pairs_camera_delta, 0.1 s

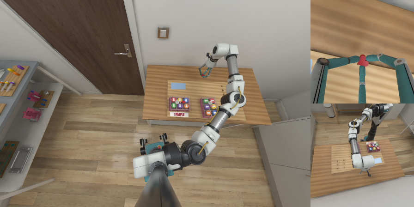R 451 -272 981, 3 31 95, 95 28 -12, 17, tips 0 -13 199, 14 9 199, -13 8 199. Base. Camera 899, -1 -36 -93

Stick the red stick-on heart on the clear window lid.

position x=+4 y=+37 z=-48 rotation rx=+7.3 ry=+4.3 rz=+4.3 grip=-15 thumb thumb_x=+0 thumb_y=+10 thumb_z=-3 index index_x=-13 index_y=-8 index_z=-5 middle middle_x=+13 middle_y=-7 middle_z=-4 | base forward=+0 left=+0 turn_left=+0.0
